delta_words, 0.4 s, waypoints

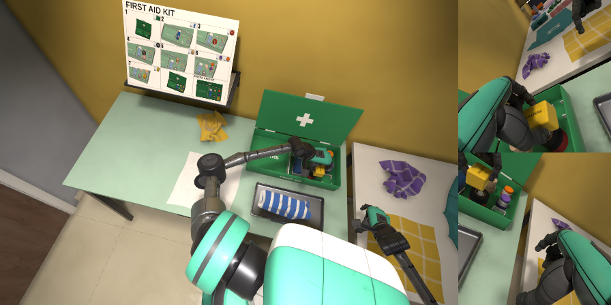R 556 875 203, 3 100 7, 45 -8 89, 54, tips 14 0 124, 15 93 126, 6 44 74, -10 40 66, -21 39 60. L 444 885 421, 27 96 0, -96 27 2, 24, tips 16 -18 124, 15 -70 125, 6 -45 62, -10 -43 56, -22 -42 51. Base. Camera 1019, 5 87 48, 100 -5 0

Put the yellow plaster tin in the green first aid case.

R right 0 close 1t500500500i500500500m500500499r500500500l500500500 L right 71 down 23 near 6 cw 2 close 15t501484497i502516496m500501501r500500500l500500500 B500500500
